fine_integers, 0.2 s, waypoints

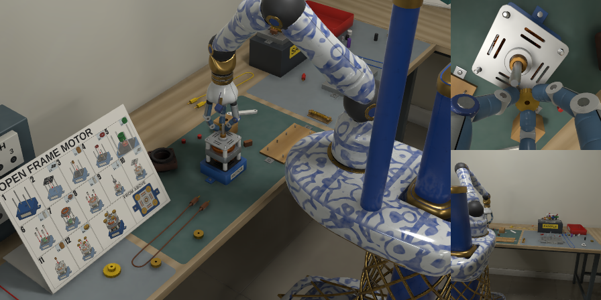R 454 73 133, 0 1 -100, 100 4 0, 17, tips 0 -16 146, 17 7 146, -12 10 145. Base. Camera -522 1297 1257, 49 -62 -61, -79 -62 0
45434,7345,13326,-21688,-22601,-83,1737,0,-1622,14592,1670,651,14608,-1240,998,14527,0,0,0

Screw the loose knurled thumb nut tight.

45538,7559,13403,-23848,-20319,-95,167,0,568,13392,-1369,-576,12611,960,-802,12827,5,2,-1
